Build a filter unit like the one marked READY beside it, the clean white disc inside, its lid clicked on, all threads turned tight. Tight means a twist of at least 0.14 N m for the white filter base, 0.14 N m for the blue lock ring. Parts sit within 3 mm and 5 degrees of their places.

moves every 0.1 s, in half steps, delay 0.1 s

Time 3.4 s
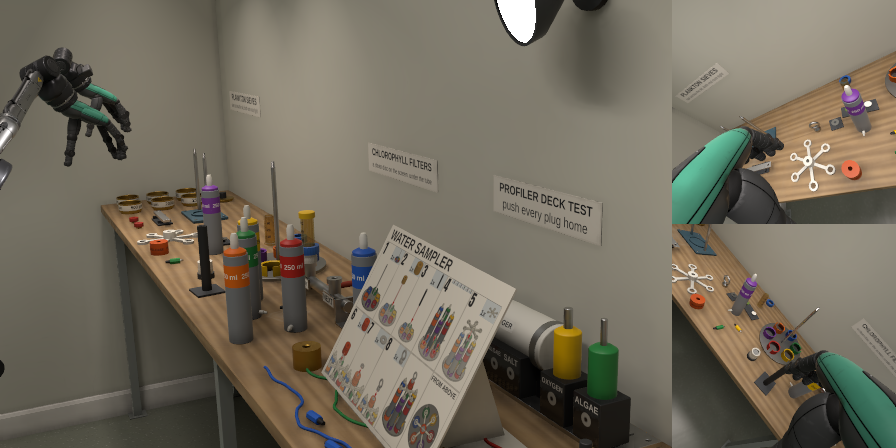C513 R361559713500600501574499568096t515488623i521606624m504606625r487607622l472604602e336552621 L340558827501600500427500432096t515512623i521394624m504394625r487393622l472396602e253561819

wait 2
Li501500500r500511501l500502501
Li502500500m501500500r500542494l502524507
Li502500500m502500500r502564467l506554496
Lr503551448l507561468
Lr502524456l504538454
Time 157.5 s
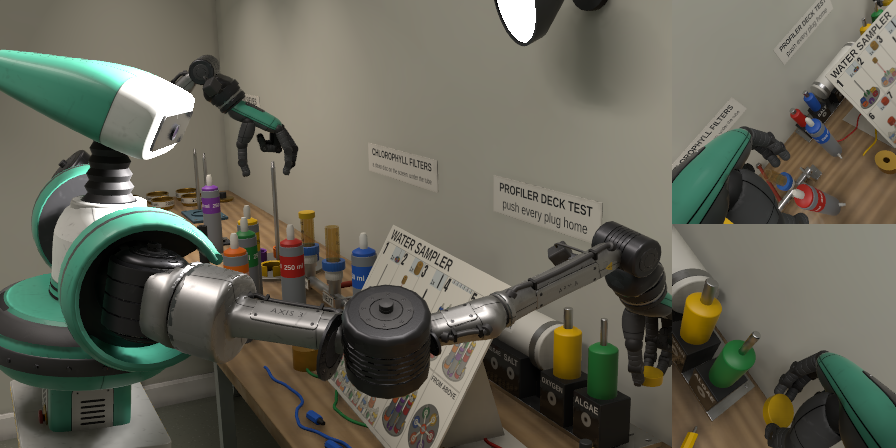C513 R601609517500600500572500570031t515523624i523568625m506569625r490541557l479541552e511577463 L464561653500600500400500492063t516492624i524414626m506414626r490460566l479461560e372563656

R466412546500512500500r500501499
R462418554500514500500m500489496r500502499
R459424560500514500500
R454432567501512502500
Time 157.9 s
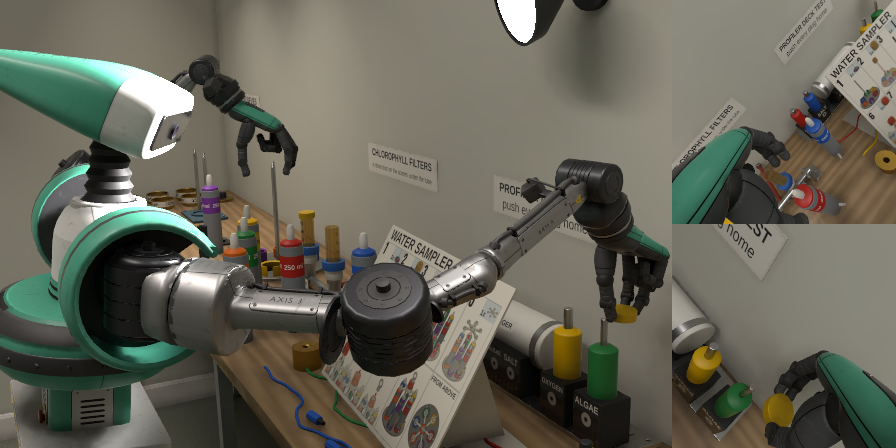C513 R594590527500600500578500562031t516523624i524568625m506570625r490542556l478541551e512571464 L464561653500600500400500492063t516492624i524414626m506414626r490460566l479461560e372563656

R451438569501512502500
R446446573500514500500e508468529
R444454576498514501500e506468533
R443462579498514501500e507478544
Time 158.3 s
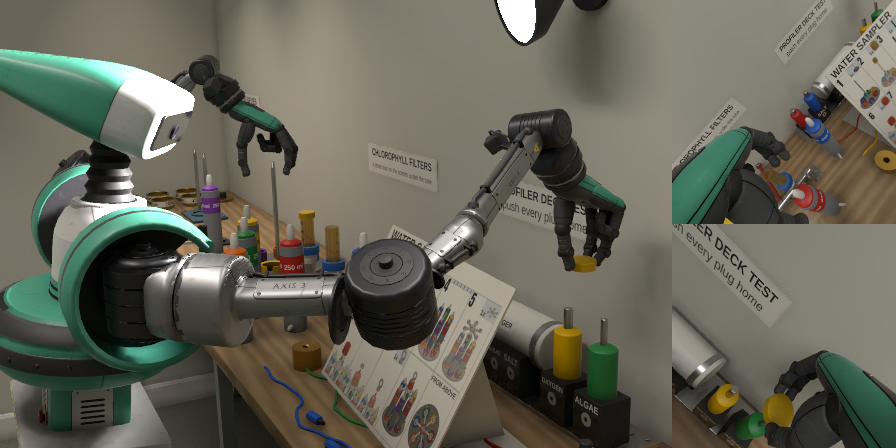C513 R583576541500600500584500554031t516523624i524568625m506570625r490543556l478541551e513565470 L464561653500600500400500492063t516492624i524414626m506414626r490460566l479461560e372563656

R443468582500512500500e507484551
R443474579500512500500e504482551
R446482573500512500500e501482543
R459490553500508500500
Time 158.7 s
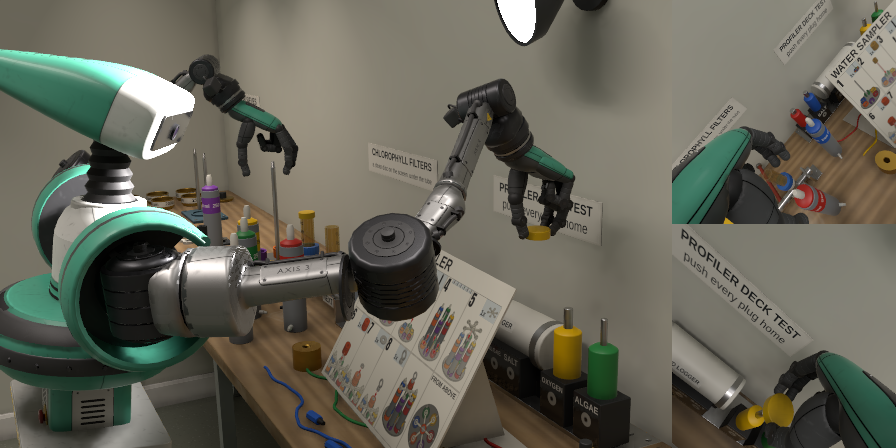C513 R571569558500600500589500545031t516523624i524568625m506570625r490543556l478541551e515560480 L464560653500600500400500492063t516492624i524414626m506414626r490460566l479461560e372563656

R475496535500506500500
R489498515
hold
R499498498
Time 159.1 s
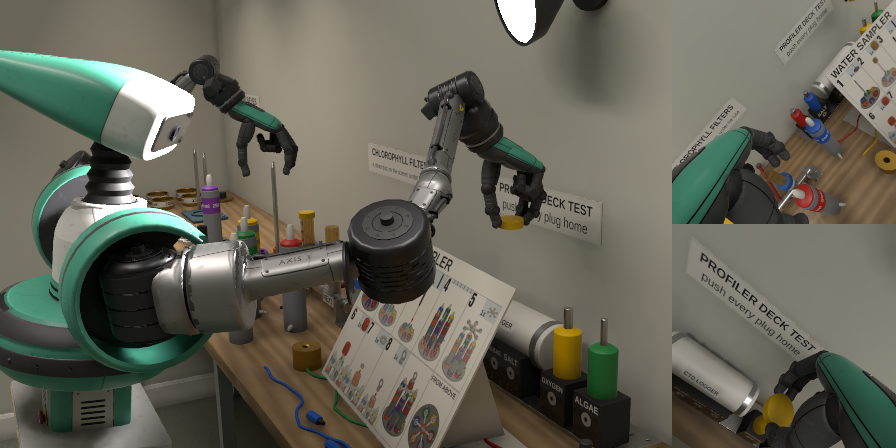C513 R564568567500600500591500541031t516523624i524568625m506570625r490543556l478541551e515558485 L464561653501600500400501492063t516492624i524414626m506414626r490460566l479461560e372564656

hold
hold
hold
R500500500 B500502500
B500508500
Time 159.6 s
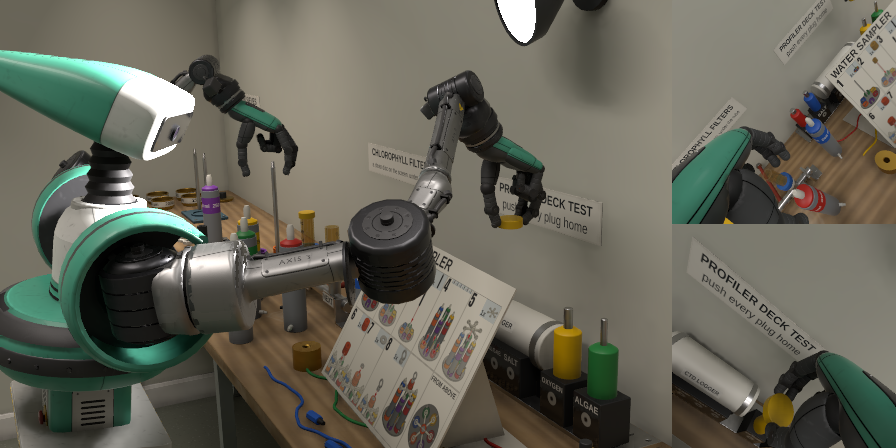C513 R564568567500600500591500541031t516523624i524568625m506570625r490543556l478541551e515558485 L464561653500600500400500492063t516492624i524414626m506414626r490460566l479461560e372564656

B500517500
B500526500
B500535500
B500542500
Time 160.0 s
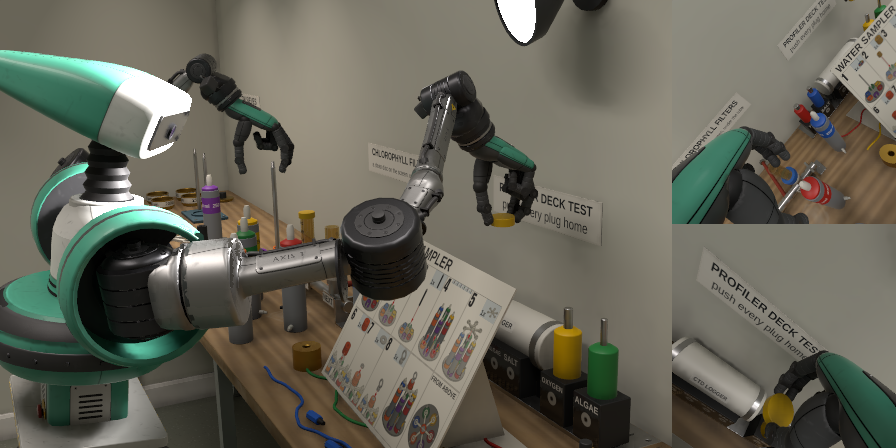C513 R561568573500600500591500541031t516523624i524568625m506570625r490543556l478541551e512558491 L461560660500600500400500492063t516492624i524414626m506414626r490460566l479461560e370563662

B500547500
B500551500
B500555500
B500557500
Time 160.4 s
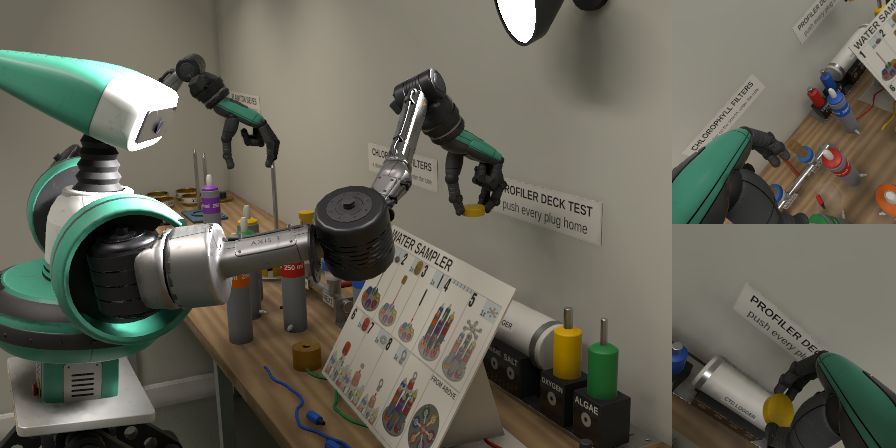C513 R553568593500600500591500541031t516523624i524568625m506570625r490543556l478541551e504558509 L452560679500600500400500492063t516492624i524414626m506414626r490460566l479461560e362564680

B500556500
B500555500
B500552500
B500548500
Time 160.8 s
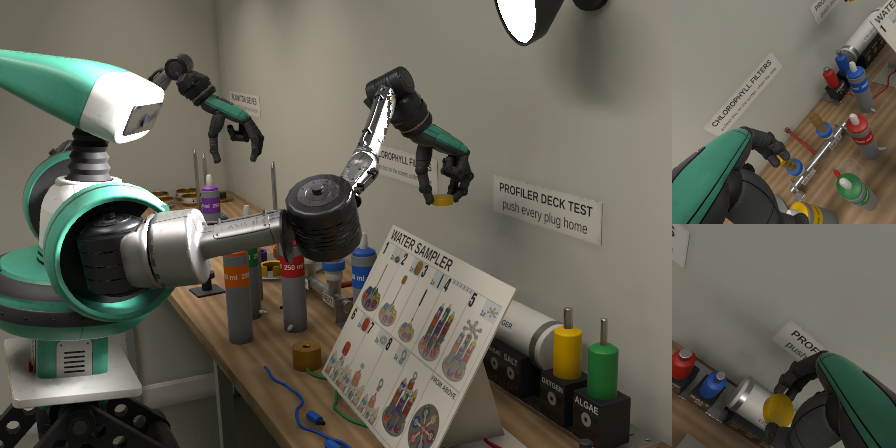C513 R542568615500600500591500541031t516523624i524568625m506570625r490543556l478541551e494558531 L442561702501600500400501492063t516492624i524414626m506414626r490460566l479461560e352564702

B500542500
B500535500
B500527500
B500519500
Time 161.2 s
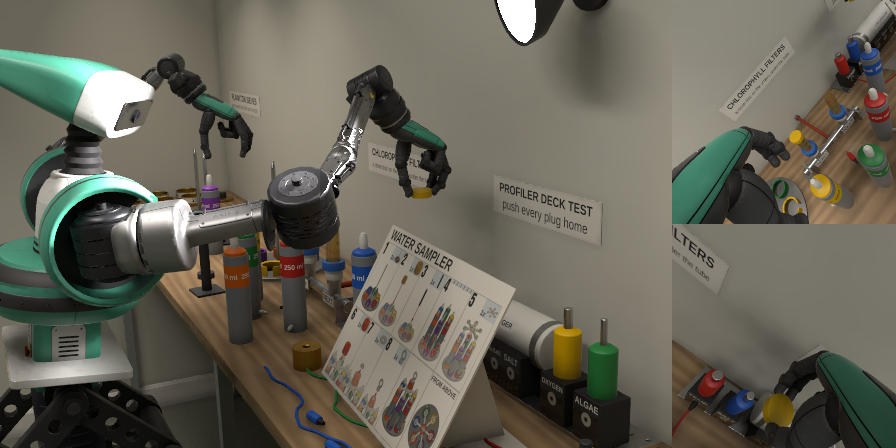C513 R535568631500600499591500541031t516523624i524568625m506570625r490543556l478541551e486558548 L435561718501600500400501492063t516492624i524414626m506414626r490460566l479461560e344564719

B500510500
hold
hold
hold
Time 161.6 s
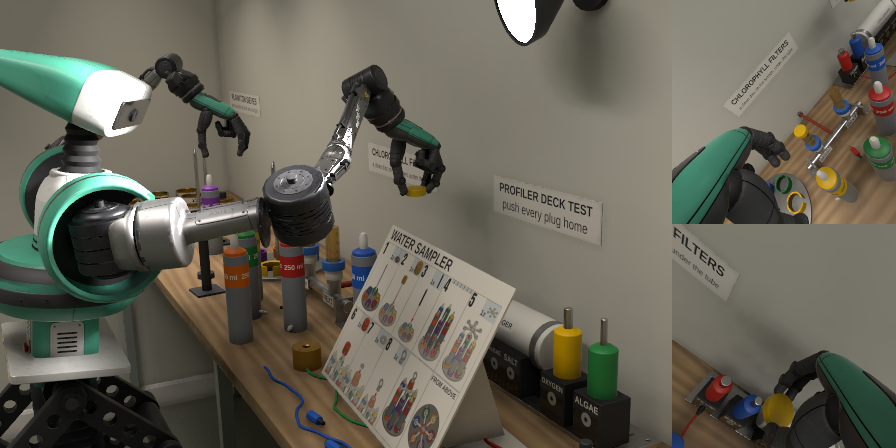C513 R534568634500600499591500541031t516523624i524568625m506570625r490543556l478541551e484558553 L433561721501600500400501492063t516492624i524414626m506414626r490460566l479461560e342564723

hold
Rt500520494
hold
hold
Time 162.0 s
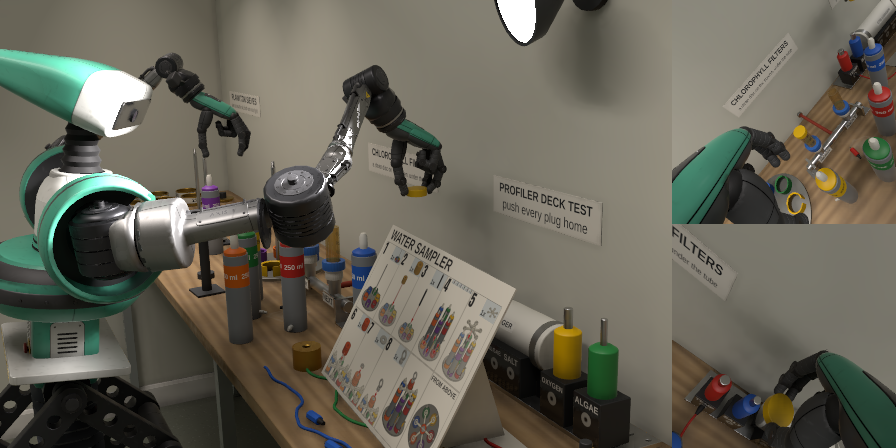C513 R534568634500600500591500541031t515523624i524568625m506570625r490543556l478541551e484558553 L433561720501600500400501492063t516492624i524414626m506414626r490460566l479461560e342564723

hold
R493500510500502500500
R481500525500504500500
R466500546500506500500
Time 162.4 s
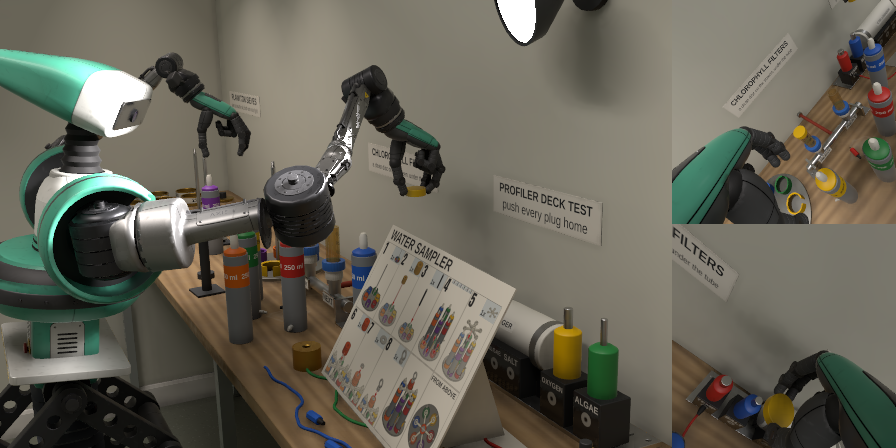C513 R533568635500600500592500540031t515523624i524568625m506570625r490543556l478541551e484558553 L434560720500600500400500492063t516492624i524414626m506414626r490460566l479461560e342564723

R453500562500508500500
R447502574500510500500t502520495
R443502579500510500500
R440504582500510500500e484482568
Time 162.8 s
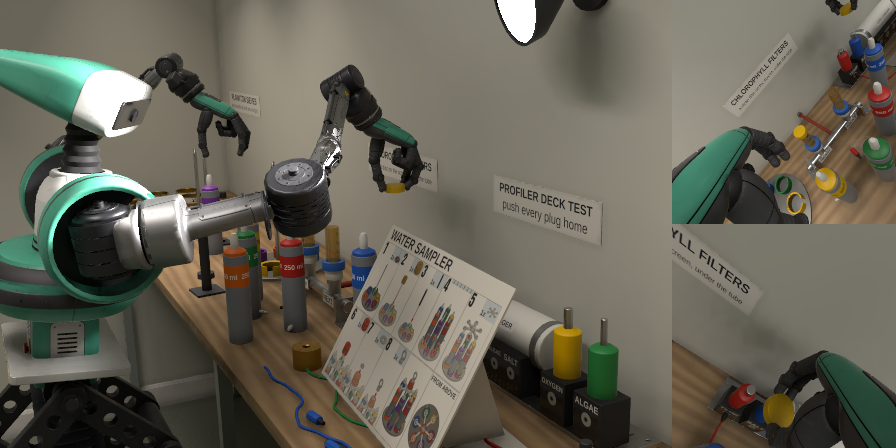C513 R523569649500600500594500534031t515523624i524568625m506570625r490543556l478541551e484557563 L434561720500600500400500492063t516492624i524414626m506414626r490460566l479461560e342563723

R440506582500512500500
R440508582502512499500
R442508580502510499500
R442512580500510500500
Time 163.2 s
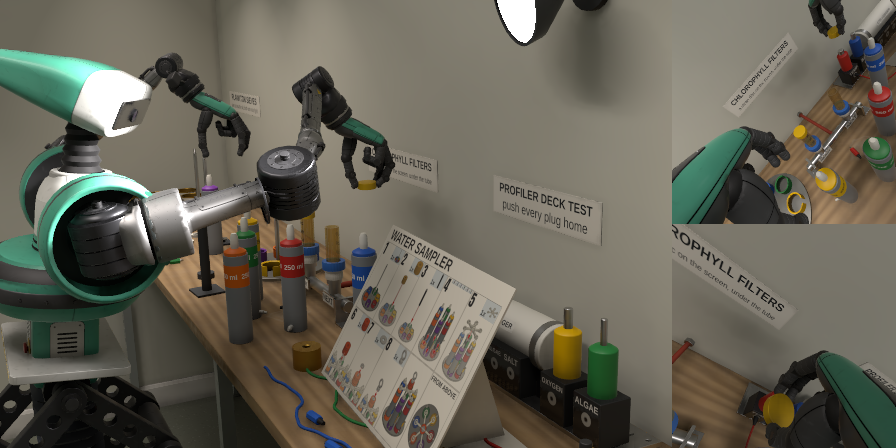C513 R510570666500600500597500526031t515523624i524568625m506570625r490543556l478541551e479554578 L434561720500600500400500492063t516492624i524414626m506414626r490460566l479461560e342563723

R443518579500510500500e458486576
R448526571502510499500e459476563
R457528560502510499500e460474550
R470524544502508499500e468480538
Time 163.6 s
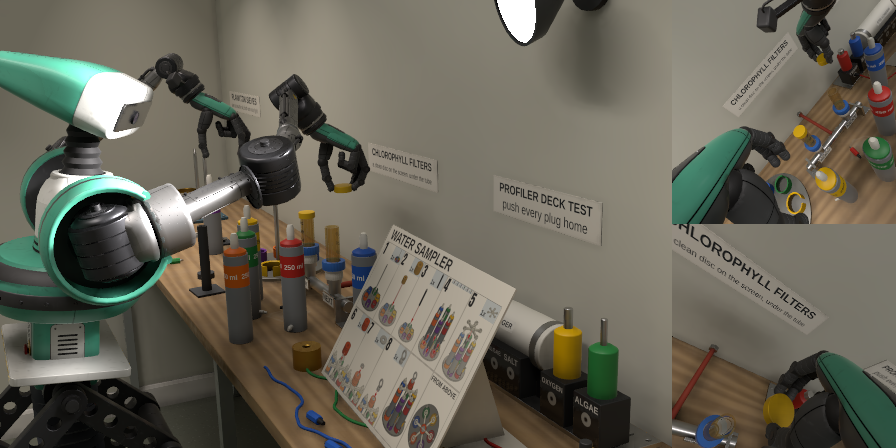C513 R498575682500600500598500519031t515523624i524568625m506570625r490543556l478541551e471551594 L434561720501600500400501492063t516492624i524414626m506414626r490460566l479461560e343564723

R481520525t503520495e479486522 Le496498498
R491512509500502500500
hold
R502498499
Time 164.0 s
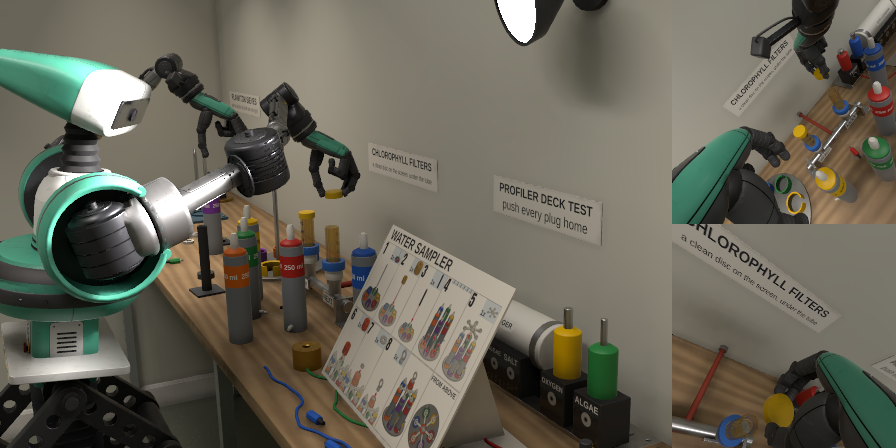C513 R494579687500600500599500516031t516523624i524568625m506569625r490543556l478541551e465548599 L433561720500600500400500492063t516492624i524414626m506414626r490460566l479461560e342563723

hold
hold
hold
hold
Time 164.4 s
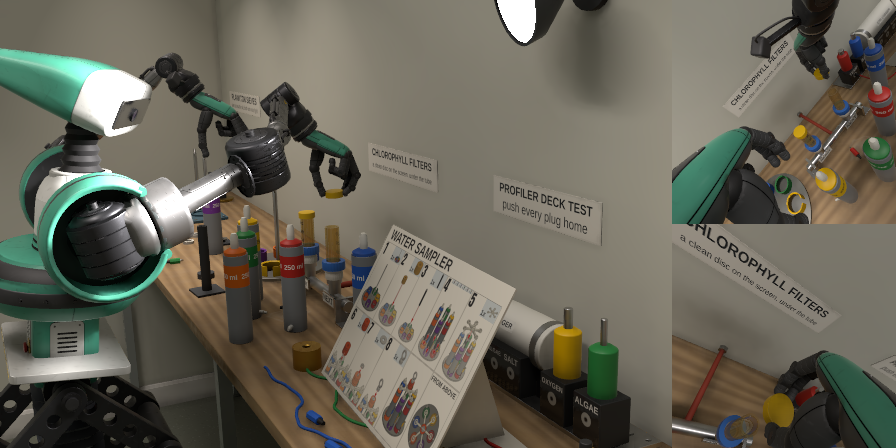C513 R495578687500600500599500516031t516523624i524568625m506569625r490543556l478541551e465548599 L433560720501600500400501492063t516492624i524414626m506414626r490460566l479461560e342563723

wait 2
R499512498505500507500e507500490
R499530496510500515500e521504478
R500548493515500521500e532520465
R500560493518500526500e538538463
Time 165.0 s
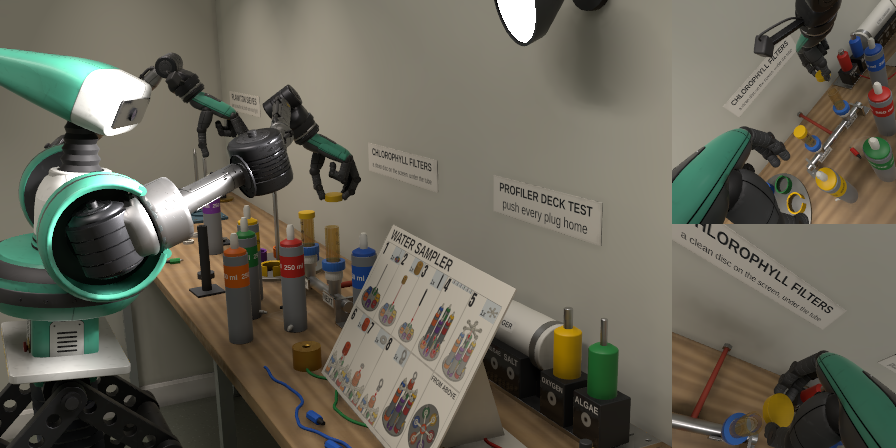C513 R494581687495600503599504516031t516523624i524568625m506569625r490543556l478541551e467548597 L433560720501600500400501492063t516492624i524414626m506414626r490460566l479461560e342563723

R501556494515500521500e531538471
R500542497509500513500e518526477
R496528498
R496518501
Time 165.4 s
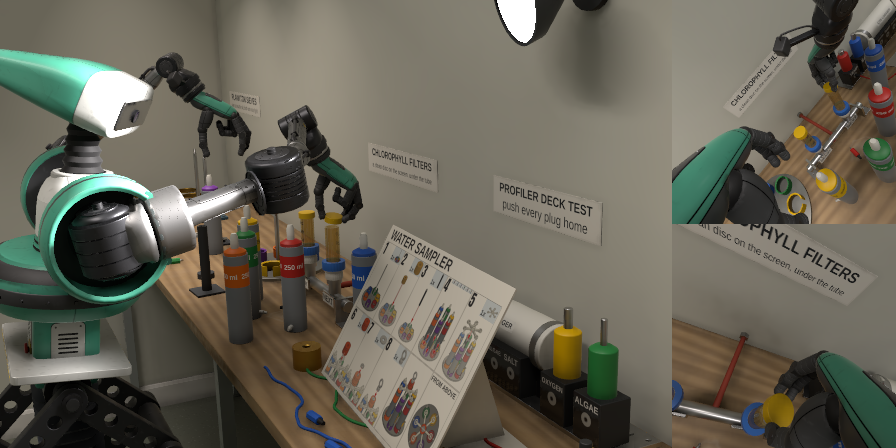C513 R494592687481597514597517517031t516523624i524568625m506569625r490543556l478541551e473555591 L434560720500600500400500492063t516492624i524414626m506414626r490460566l479461560e342563723

R495512503
R492506506499500498500
R490504507492500489500
R489502508483500480500
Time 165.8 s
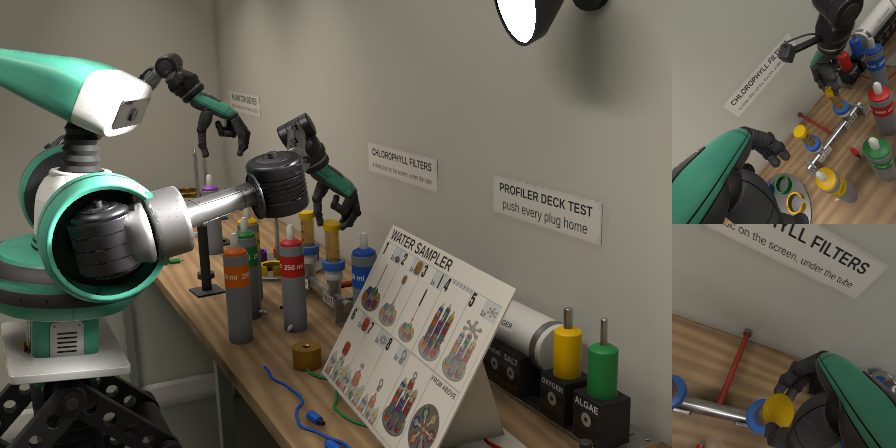C513 R493595687481597514597517517031t516523624i524568625m506569625r490543556l478541551e474557591 L433561720500600500400500492063t516492624i524414626m506414626r490460566l479461560e342563723

R490500507480500475500
R493500505482500474500t500520495m500490497
R496500501488500484500
R500502497
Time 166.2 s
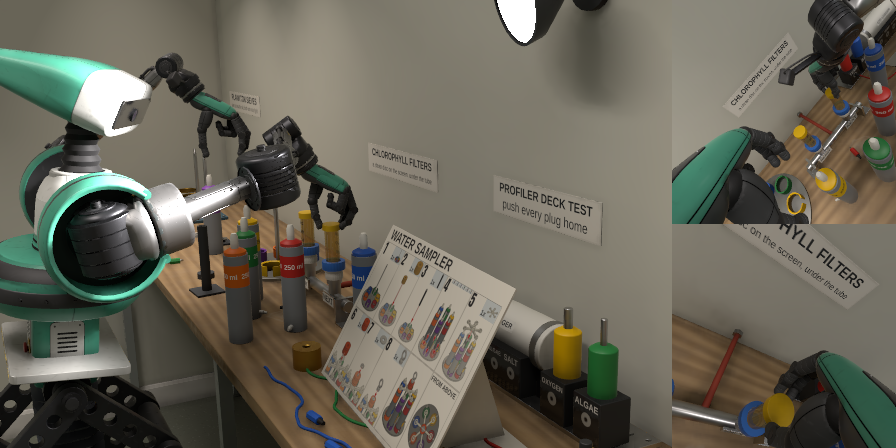C513 R492596688497600501599503515031t516523624i524568625m506569625r490543556l478541551e469554597 L434561720500600500400500492063t516492624i524414626m506414626r490460566l479461560e342563723

hold
hold
hold
hold
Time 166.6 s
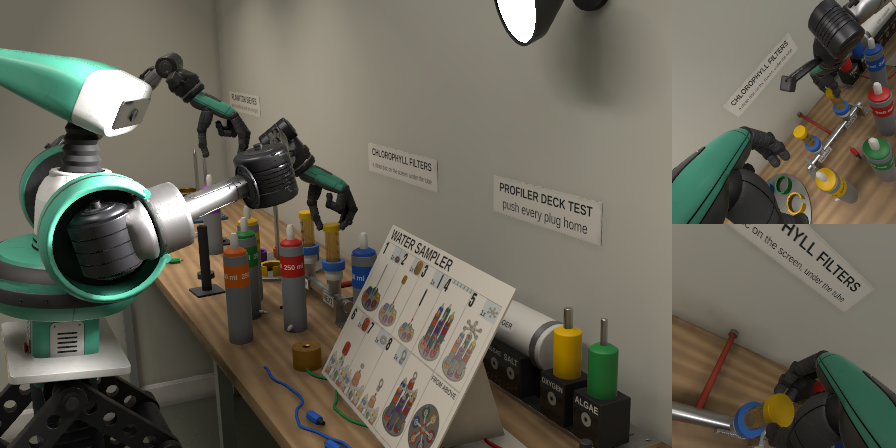C513 R492597687499600500599501515031t515523624i524568625m506570625r490543556l478541551e468554598 L434560720501600500400501492063t516492624i524414626m506414626r490460566l479461560e342563723

hold
hold
R502500499
hold
Rt503520495i498490497
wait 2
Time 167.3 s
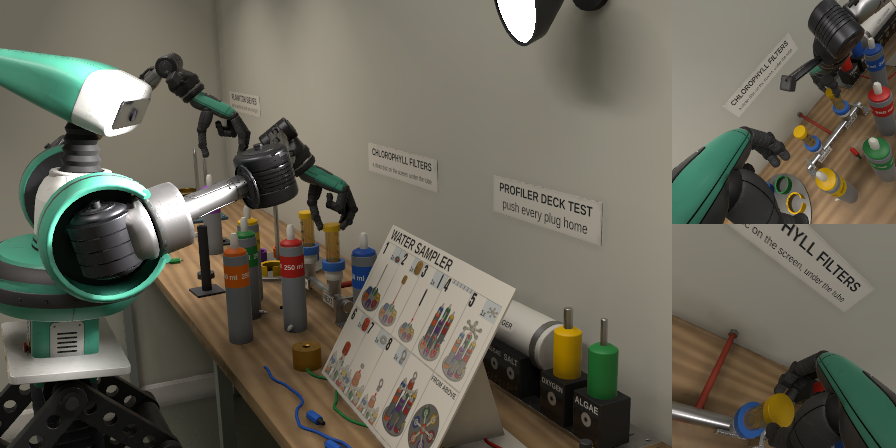C513 R492597687499600500599501515031t515523624i524568625m506570625r490543556l478541551e468554598 L433561720501600500400501492063t516492624i524414626m506414626r490460566l479461560e342563723

hold
Rt501510498i499495499m500495498
Rt499500500i500499500m500499500
Rt500499500i500501500m500501500
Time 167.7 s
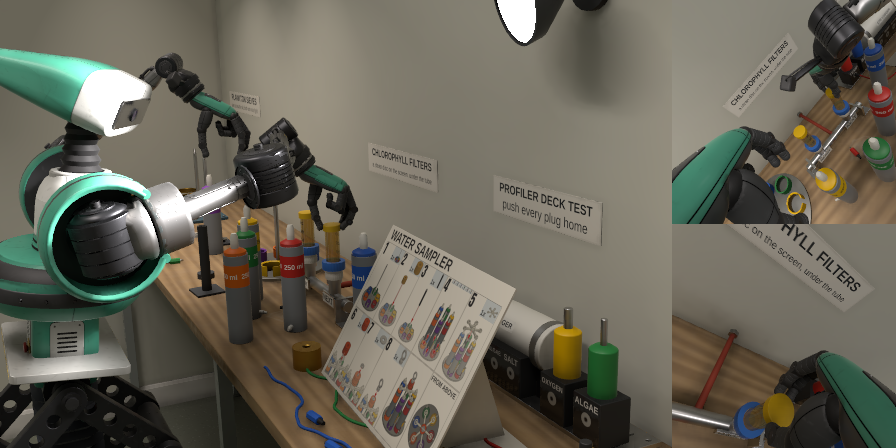C513 R492597687499600500599501515031t516523624i523568625m506570625r490543556l478541551e468554598 L433561720501600500400501492063t516492624i524414626m506414626r490460566l479461560e342563723

Rt500499500i500502500m500502500
Rt500499500i500502500m500503500
Rt500498500i500503500m500503500
R500500500t500496500i500506500m500505500r500498503l500500502
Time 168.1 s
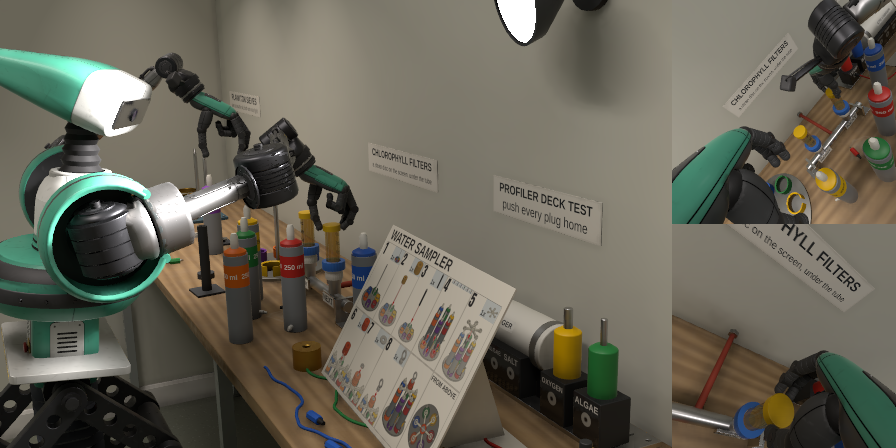C513 R492597687499600500599501515036t516521624i524570625m506572625r490543556l478541551e468554598 L434561720501600500400501492063t516492624i524414626m506414626r490460566l479461560e342563723

Ri500505500r500499503l500499503
Rt500498500m500502500r500498507l501498506
Rr500500504
Rr500500502l500500503
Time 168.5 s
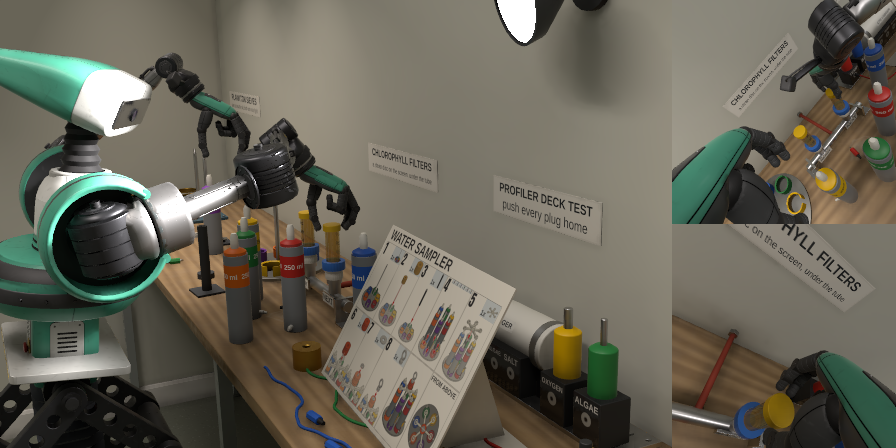C513 R493597688499600500599501515044t515517624i524576625m506577625r490542560l478540554e468554598 L434561720501600500400501492063t516492624i524414626m506414626r490460566l479461560e342563723

Rr500500502l500500502
R500496500
R500488500r500500502l500500502
R502480499r500500502
R507476500l501500501
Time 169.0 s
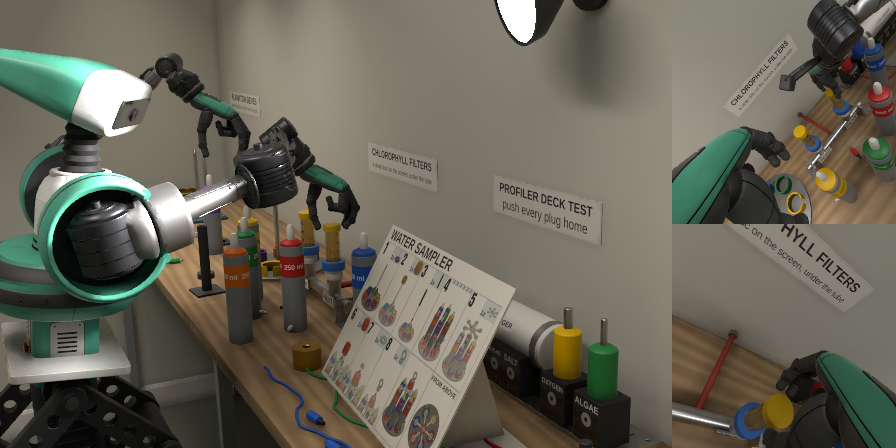C513 R493596688499600500599501515044t515517624i524576625m506576625r490541564l478539558e468554598 L434561720500600500400500492063t516492624i524414626m506414626r490460566l479461560e342563723

R516478501r500499501
R528486502r500499501
R532494504502500499500
R527498503
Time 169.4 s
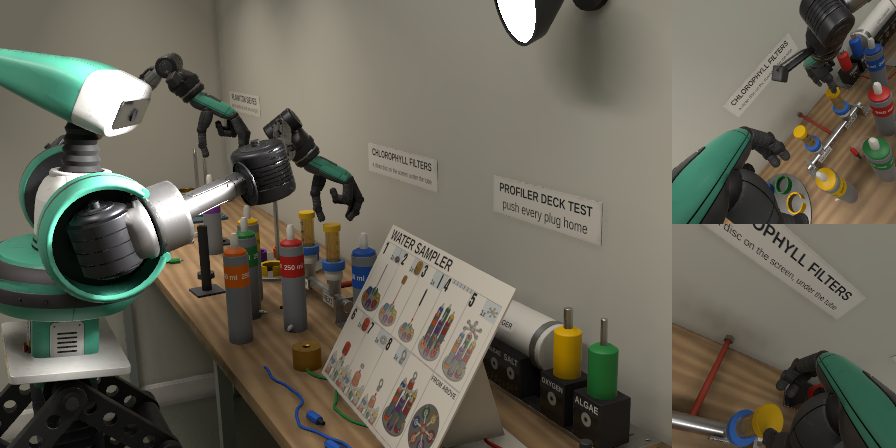C513 R496592688499600499599501515044t515517624i524576625m506576625r490541566l479539559e467553599 L433560720501600500400501492063t516492624i524414626m506414626r490460566l479461560e342563723

R516500501
R507500500
hold
hold
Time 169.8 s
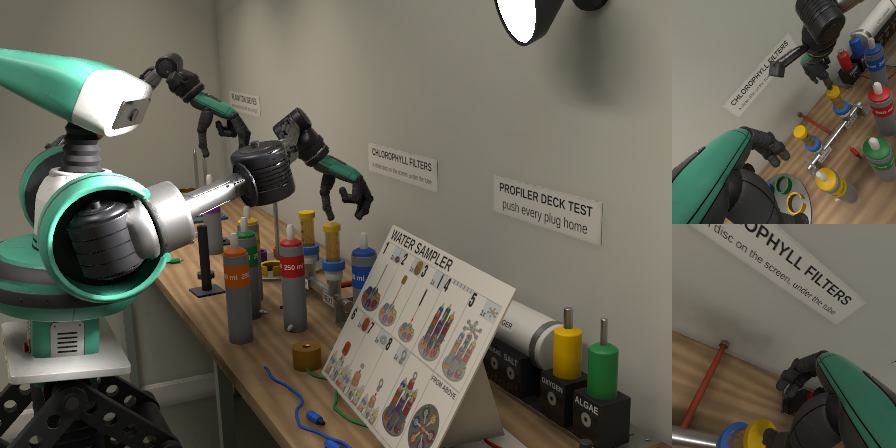C513 R500592688499600500599501515044t515517624i524576625m506576625r490540566l479539559e467553599 L434561720500600500400500492063t516492624i524414626m506414626r490460566l479461560e342563723

hold
R500504500
R498508501
R498514501
R498518501
